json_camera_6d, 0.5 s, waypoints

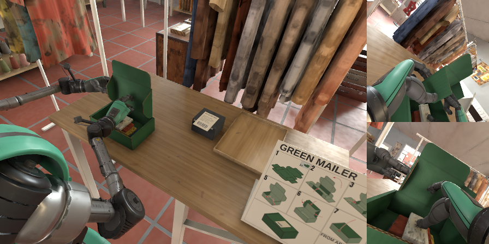R -261 -54 959, 16 1 99, 38 -92 -5, 89, tips 15 -4 124, 24 100 125, 6 101 125, -10 40 66, -21 39 60. L -322 -158 984, 86 39 -33, -51 55 -67, 44, tips 15 -6 124, 24 -66 125, 6 -65 125, -10 -41 63, -22 -40 57. Base. Camera 714, 7 -75 -66
{"right": {"position": [-0.261, -0.054, 0.959], "rotation": [-0.909, -0.388, 0.150, 0.385, -0.922, -0.054], "gripper": 0.089, "thumb": [0.015, -0.004, 0.124], "index": [0.024, 0.100, 0.125], "middle": [0.006, 0.101, 0.125], "ring": [-0.010, 0.040, 0.066], "little": [-0.021, 0.039, 0.060]}, "left": {"position": [-0.322, -0.158, 0.984], "rotation": [0.080, -0.739, -0.669, -0.509, 0.547, -0.665], "gripper": 0.044, "thumb": [0.015, -0.006, 0.124], "index": [0.024, -0.066, 0.125], "middle": [0.006, -0.065, 0.125], "ring": [-0.010, -0.041, 0.063], "little": [-0.022, -0.040, 0.057]}, "base": [0.000, 0.000, 0.000]}

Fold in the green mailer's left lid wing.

{"right": {"position": [-0.259, -0.049, 0.965], "rotation": [-0.910, -0.386, 0.155, 0.381, -0.923, -0.057], "gripper": 0.096, "thumb": [0.015, -0.014, 0.121], "index": [0.024, 0.100, 0.125], "middle": [0.006, 0.101, 0.126], "ring": [-0.010, 0.040, 0.066], "little": [-0.021, 0.039, 0.060]}, "left": {"position": [-0.332, -0.162, 0.987], "rotation": [0.080, -0.740, -0.668, -0.509, 0.546, -0.666], "gripper": 0.041, "thumb": [0.014, -0.008, 0.124], "index": [0.024, -0.065, 0.125], "middle": [0.006, -0.065, 0.124], "ring": [-0.010, -0.041, 0.063], "little": [-0.021, -0.040, 0.057]}, "base": [0.000, 0.000, 0.000]}
